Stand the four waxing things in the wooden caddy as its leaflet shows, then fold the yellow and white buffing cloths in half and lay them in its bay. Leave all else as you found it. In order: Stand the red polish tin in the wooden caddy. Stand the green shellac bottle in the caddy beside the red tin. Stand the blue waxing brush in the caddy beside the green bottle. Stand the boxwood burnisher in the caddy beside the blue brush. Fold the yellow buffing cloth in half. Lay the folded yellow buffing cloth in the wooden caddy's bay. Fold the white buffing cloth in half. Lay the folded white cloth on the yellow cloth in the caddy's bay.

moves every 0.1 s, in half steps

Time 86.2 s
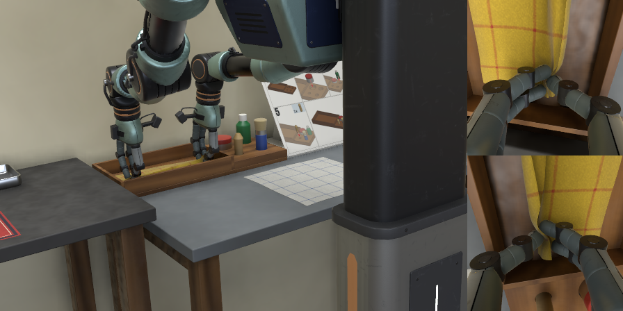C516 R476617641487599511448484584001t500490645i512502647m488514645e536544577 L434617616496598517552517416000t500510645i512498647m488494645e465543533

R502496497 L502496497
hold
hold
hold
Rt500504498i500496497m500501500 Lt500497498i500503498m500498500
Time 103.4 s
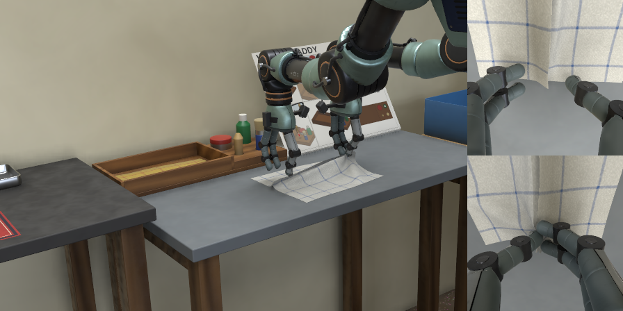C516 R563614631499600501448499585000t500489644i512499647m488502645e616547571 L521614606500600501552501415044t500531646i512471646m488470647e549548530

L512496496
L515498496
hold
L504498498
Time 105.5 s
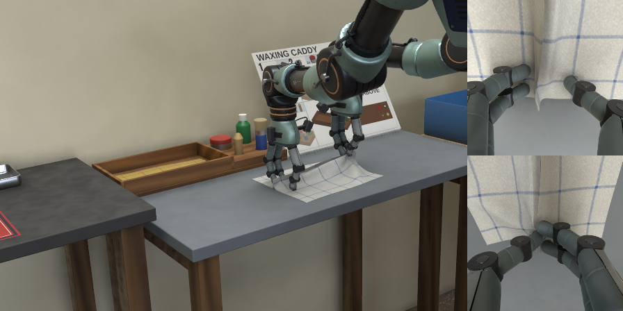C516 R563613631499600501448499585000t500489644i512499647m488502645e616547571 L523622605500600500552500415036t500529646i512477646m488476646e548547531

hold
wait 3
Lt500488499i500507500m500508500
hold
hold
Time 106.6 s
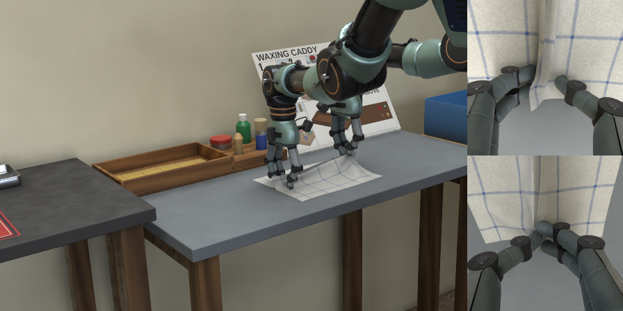C516 R563613631499600501448499585000t500489644i512499647m488502645e616547571 L523622605500600501552501415019t500519646i512484646m488483647e548547531

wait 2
Li500504500m500505500
hold
Li500504500m500505500
Li500505500m500506499
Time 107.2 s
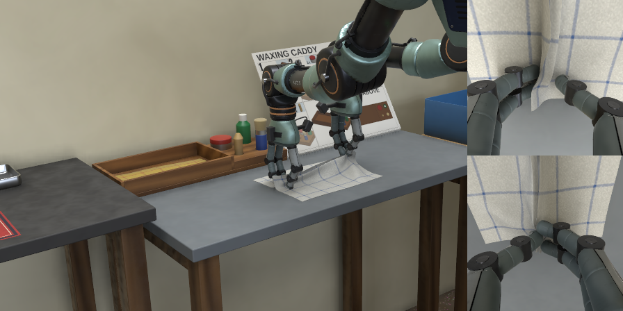C516 R563613631499600501448499585000t500489644i512499647m488502645e616547571 L523622606500600501552501415017t500520646i512487646m488485647e548547531

Lm500507499
Li500505500
Li500505500m500505500
Li500505500m500505500
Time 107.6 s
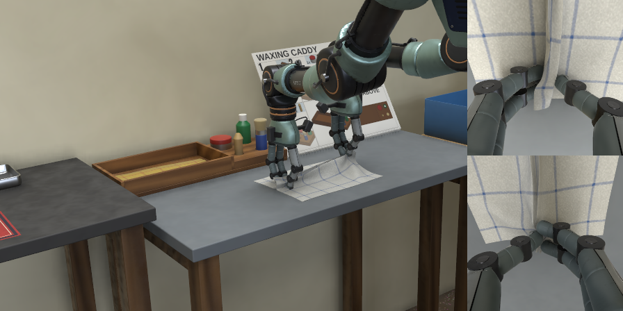C516 R563613631499600501448499585000t500489644i512499647m488502645e616547571 L523622605500600501552501415010t500519646i512493647m488491647e548547531

Li500505500m500505500
Li500505500m500506500
Li500505500m500506499
Lt500496499i500501500m500503499
Lt500492497i500503498m500505497
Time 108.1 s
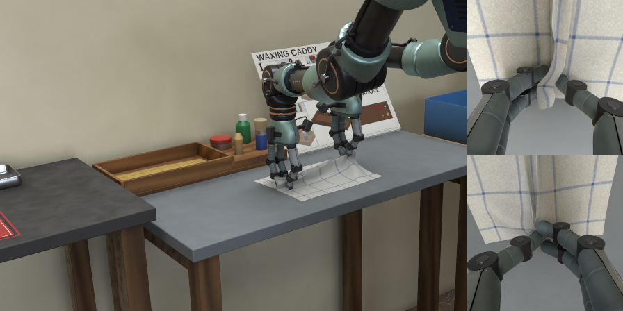C516 R563613631499600501448499585000t500489644i512499647m488502645e616547571 L523622606499600501552501415007t500520646i512497647m488494647e548547531

Lt500489497i500506497m500507497
Lt500490497
hold
hold
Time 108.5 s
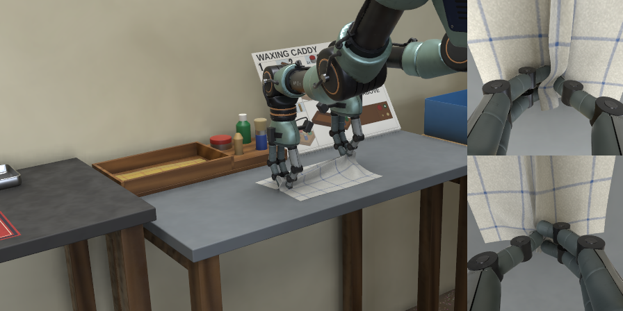C516 R563613631499600501448499585000t500489644i512499647m488502645e616547571 L523622605500600501552501415000t500515645i512500646m488498646e549547531

Lt500493498
L499502497
L499494497
L499482497500502500500m500504498
R498498499500502500500 L498470499i500504498
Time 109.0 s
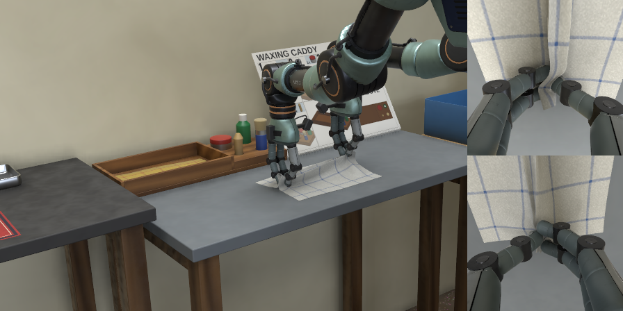C516 R563614631499600500448499585000t500489644i512499647m488502645e616547571 L523621605500600500552500414000t500513645i512500646m488498645e549548531

L494460501500502500500
R499498497501502498500 L491462503
R498498499 L488468504
R498498499 L491480503
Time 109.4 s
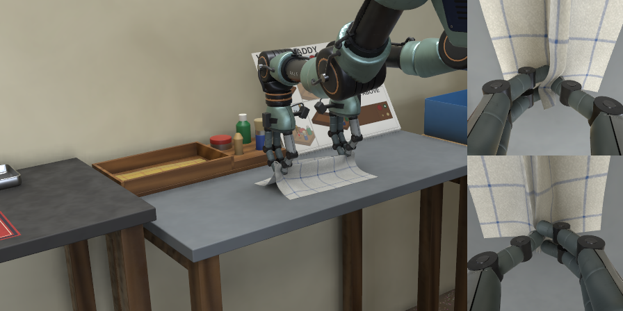C516 R562614631500600501449499586000t500489644i512499647m488502645e615546571 L521614607500600501551501414000t500513645i512500646m488498645e548547531

hold
hold
hold
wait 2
R500478500499500502500 L498478499
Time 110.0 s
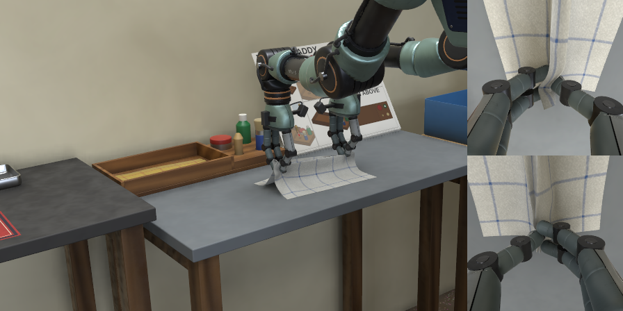C516 R562614631500600501449499586000t500489644i512499647m488502645e615546571 L521613607500600500551500414000t500513645i512500646m488498645e548546532

R498456503 L497454501501502498500
R498432506498500503500 L498432503504502498500
R498416506498500503500 L497418505502500497500
R498410506498500503500 L495412507502500497500
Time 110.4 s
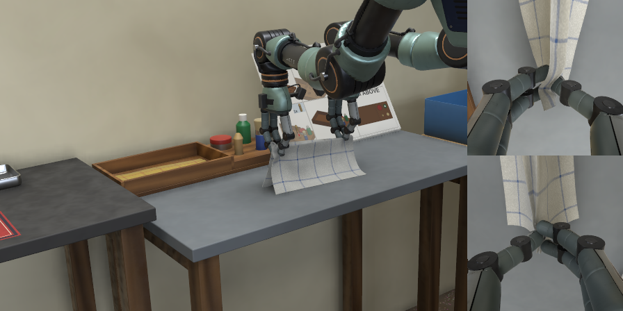C516 R561604632498600500449499586000t500489644i512499647m488502645e614545572 L520604608501600502551501414000t500513645i512500646m488498645e548546532

R495412507498500503500 L495410507502500497500
R497428505498500503500 L497428505501500496500
R498444503 L497442505
R502470501499500502500 L498470499
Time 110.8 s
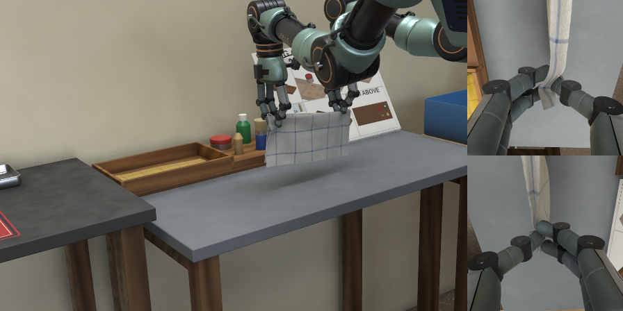C516 R560586634496600498449499586000t500489644i512499647m488502645e613542574 L519586610504600503551501414000t500513645i512500646m488498645e546542535

R500486500
hold
hold
hold
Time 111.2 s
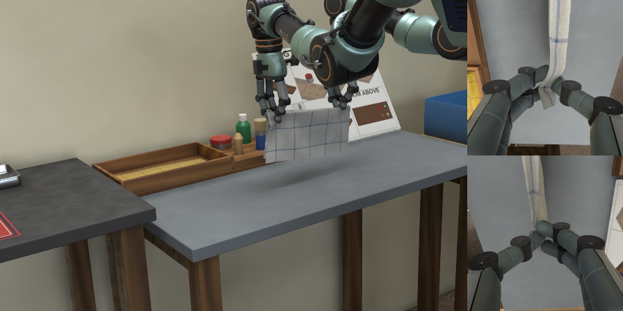C516 R560585634495600498449499586000t500489644i512499647m488502645e613541575 L519585610504600503551500414000t500513645i512500646m488498645e546542535

B501502500
B506509500
B512519501
L494500498501500498500 B518529501
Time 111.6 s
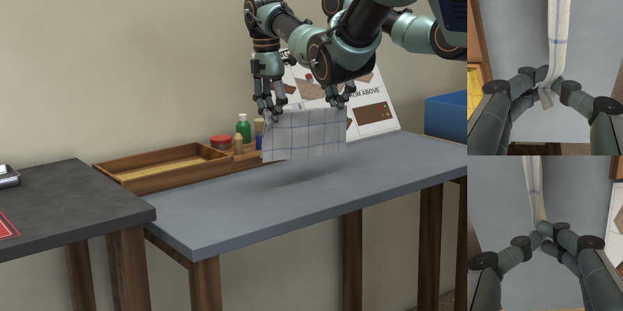C516 R557585634495600498449499586000t500489644i512499647m488502645e608541575 L516584610503600503551501414000t500513645i512500646m488498645e542542535

B524538502
B529546502
B532551502
R504496498 B535556502
